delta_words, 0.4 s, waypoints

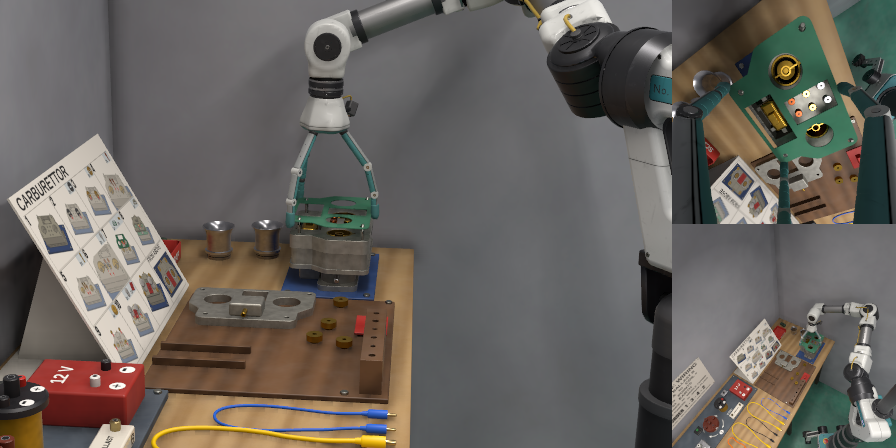R -14 528 1891, -2 100 1, 44 2 -90, 173, tips 0 -94 199, 81 46 199, -79 46 199. Base. Camera 644, 1 28 96, 100 -2 0

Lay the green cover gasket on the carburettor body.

R down 18 tipaway 0 close 15t500504501i494499502m505496502 B500500500
